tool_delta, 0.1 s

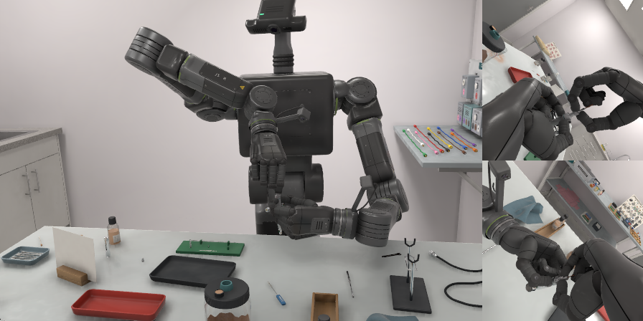R 64 313 936, -1 100 -7, 11 -7 -99, 0, tips 18 36 105, 19 54 107, 7 43 72, -10 40 64, -21 39 57. L 60 329 943, -69 -18 70, 71 0 70, 0, tips 18 -35 106, 19 -54 108, 7 -45 63, -10 -43 56, -22 -42 51. Base. Camera 502, -1 24 97, 100 4 0

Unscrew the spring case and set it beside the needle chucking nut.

R501500500499502464501t501505498i501494497m500500497r500500497l501500498 L500499500t503480488i505521482m500500500r500501501l501500500
